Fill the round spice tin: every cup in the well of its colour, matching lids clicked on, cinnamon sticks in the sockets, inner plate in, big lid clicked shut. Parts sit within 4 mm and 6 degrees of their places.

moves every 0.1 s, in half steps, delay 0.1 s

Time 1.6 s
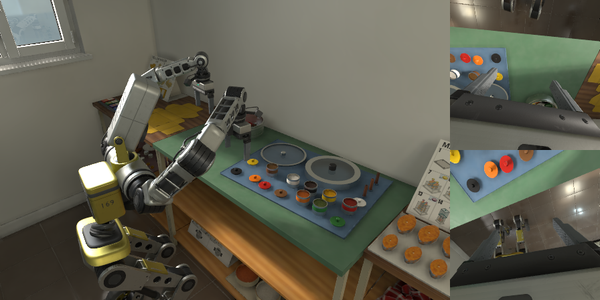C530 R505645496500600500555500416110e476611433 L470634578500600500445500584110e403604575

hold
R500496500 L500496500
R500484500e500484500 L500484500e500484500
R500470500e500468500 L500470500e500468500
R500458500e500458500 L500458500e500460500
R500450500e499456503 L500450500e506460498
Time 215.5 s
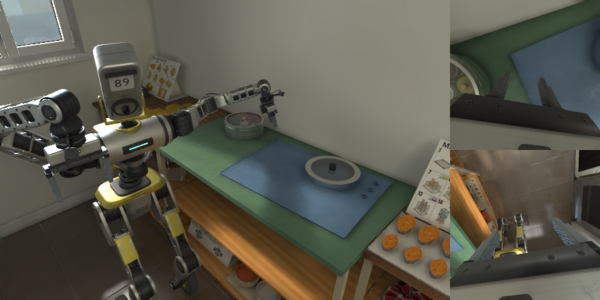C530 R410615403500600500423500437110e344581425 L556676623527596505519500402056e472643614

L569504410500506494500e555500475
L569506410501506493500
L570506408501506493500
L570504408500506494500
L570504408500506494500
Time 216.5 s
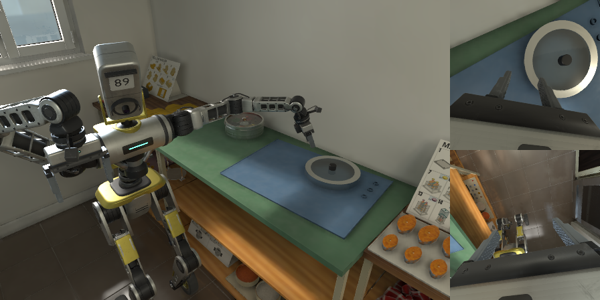C530 R410615403500600500423500437110e344581425 L594679573538593503507500400056e504635593

L569506410500506494500
L566510414501506493500
L554516427501504493500e535492414
L537522450500502496500
L522520475
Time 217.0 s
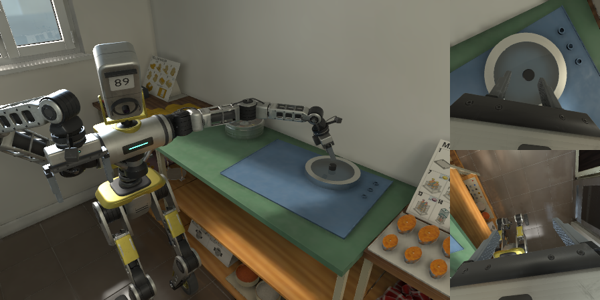C530 R410615403500600500423500437110e344581425 L611682549543590501502500400056e518632569

L510516492499502498500
L504508498
hold
L498500501
hold
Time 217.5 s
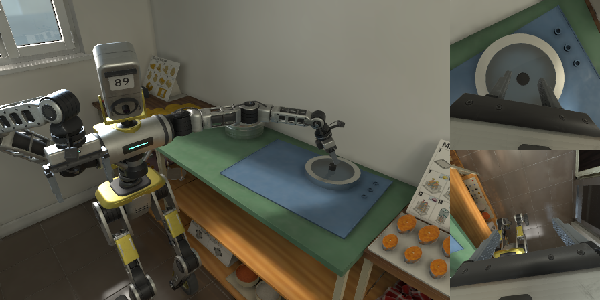C530 R410615403500600500423500437110e344581425 L614685546544590500501500400056e520633563

hold
L500514500
L500528500
L500538500
L501542502
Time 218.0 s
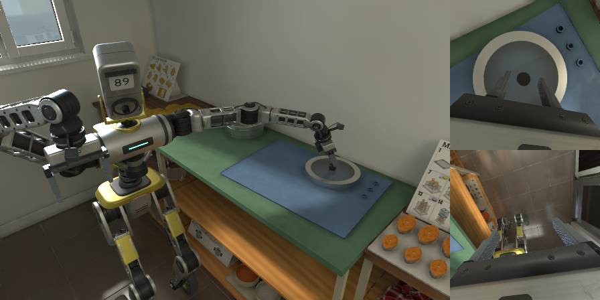C530 R410615403500600500423500437110e344581425 L614689546544590500501500400056e520634564

L501534502
L500520500
L499508498
hold
hold
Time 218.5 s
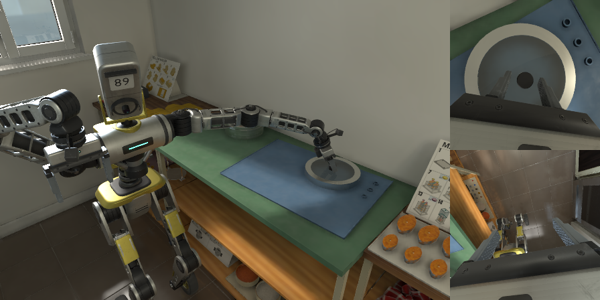C530 R410615403500600500423500437110e344581425 L614696546544590500501500400056e520637563

L500500500500500500460
L500500500500500500460
L500500500500500500480
L500500500
L500498500
L499484503
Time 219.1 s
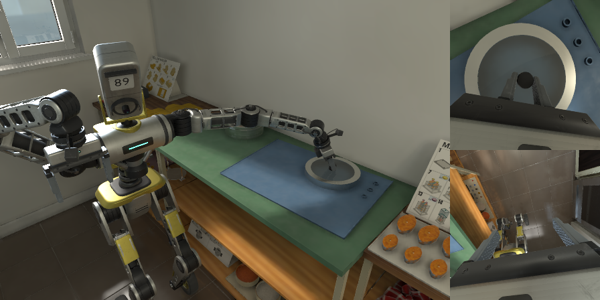C530 R410615403500600500423500437110e344581425 L614696546544590500501500400031e520637563

L497464508
L493440529
L485426552
L474434576500502500500
L467452592
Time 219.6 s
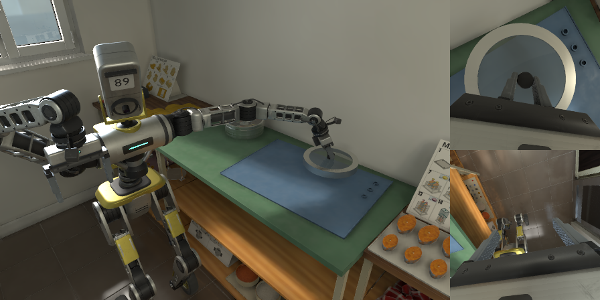C530 R410615403500600500423500437110e344581425 L611683554544590500501500400031e518633570

L464470600500502500500
L460480601500502500500
L456486601500502500500
L453490600500504500500e451520560
L451492599e451524553
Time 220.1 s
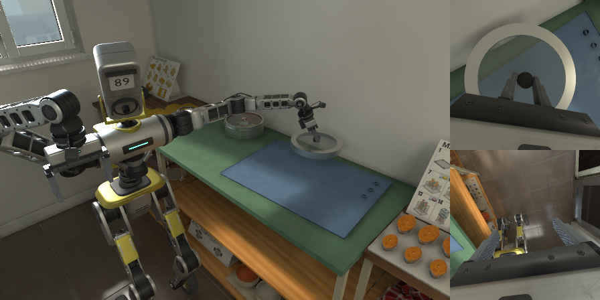C530 R410615403500600500423500437110e344581425 L602676579544590500499500400031e507634590

L448494598500502500500e449526550
L445494597500502500500
L443492596500502500500
L439494604502500499500
L440496605e447518533
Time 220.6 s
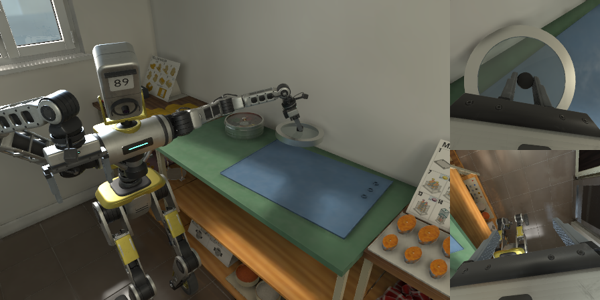C530 R409615403500600500423500437110e344581425 L585674606543590496493498400031e493640603

L439498608506496498500e450518530
L438498611507494497500e449512528
L436500611507494497500e444506526
L434498606507494497500e449504524
L432496600507494497500e448504520
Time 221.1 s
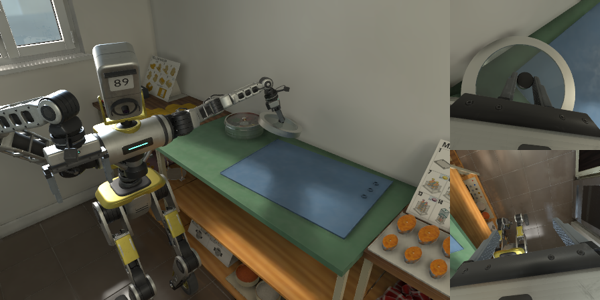C530 R410615403500600500423500437110e344581425 L566672630542590492489496401031e479644611

L427494594507496497500e447502518
L423494591507498497500e451500516
L421492585
L417492576504500498500
L415492571
